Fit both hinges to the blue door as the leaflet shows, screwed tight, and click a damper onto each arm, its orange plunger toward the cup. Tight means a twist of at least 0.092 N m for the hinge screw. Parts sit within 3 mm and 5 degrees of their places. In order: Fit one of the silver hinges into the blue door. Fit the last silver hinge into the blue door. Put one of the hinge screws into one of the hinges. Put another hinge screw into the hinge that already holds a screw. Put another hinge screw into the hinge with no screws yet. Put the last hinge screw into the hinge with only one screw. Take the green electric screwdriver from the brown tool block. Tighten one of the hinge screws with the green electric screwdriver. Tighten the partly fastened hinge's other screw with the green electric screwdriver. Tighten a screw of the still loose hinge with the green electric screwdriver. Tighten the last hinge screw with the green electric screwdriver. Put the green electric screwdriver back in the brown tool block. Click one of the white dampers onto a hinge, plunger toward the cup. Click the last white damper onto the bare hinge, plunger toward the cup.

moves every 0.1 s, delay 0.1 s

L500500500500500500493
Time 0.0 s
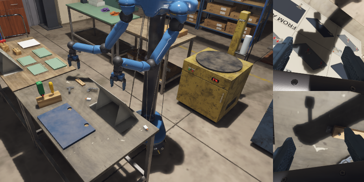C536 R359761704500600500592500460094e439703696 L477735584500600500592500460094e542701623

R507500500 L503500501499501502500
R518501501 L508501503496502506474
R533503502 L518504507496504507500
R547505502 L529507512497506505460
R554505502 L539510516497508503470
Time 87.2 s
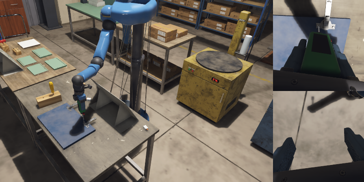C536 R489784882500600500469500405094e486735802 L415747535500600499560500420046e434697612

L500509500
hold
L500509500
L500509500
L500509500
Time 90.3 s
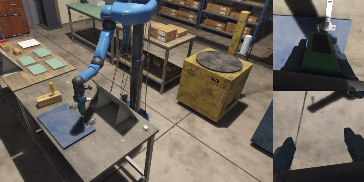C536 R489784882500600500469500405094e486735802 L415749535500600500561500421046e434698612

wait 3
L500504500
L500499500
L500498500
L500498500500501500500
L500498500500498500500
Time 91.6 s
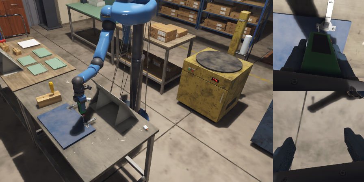C536 R489784881500600500469500405094e486735802 L415749535500600500564500423046e434698612

L500494500
hold
hold
L501499501
hold
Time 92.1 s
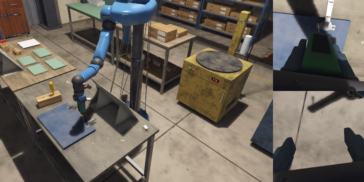C536 R489784881500600500469500405094e486735802 L415747535500600500564500423046e434698612

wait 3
L500498501
hold
L500498501
hold
hold
L501488501
L502477499
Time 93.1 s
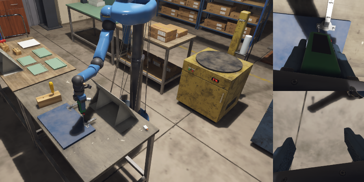C536 R489784881500600500469500405094e486735802 L415746535500600500564500423046e434698612

L506473494
L512477489
L519490482
L522505478
L516514484
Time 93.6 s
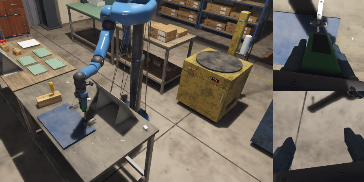C536 R489784882500600500469500405094e486735802 L421738529500600500564500423046e436691607

L508516492
L502510498
hold
hold
L500498501500500501500
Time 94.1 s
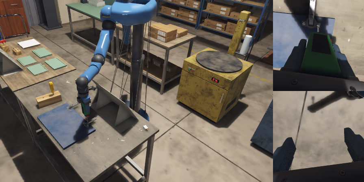C536 R489784881500600500469500405094e486735802 L424743526500600500564500423046e438687605

hold
L501499500
hold
hold
L499503501500500499500
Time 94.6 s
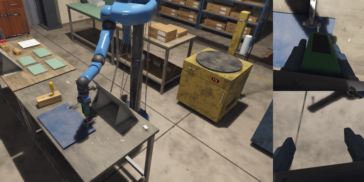C536 R489784881500600500469500405094e486735802 L424744526499600500564501423046e438687605

L499507501
L500508500
L500507499
L500506501
L500508501
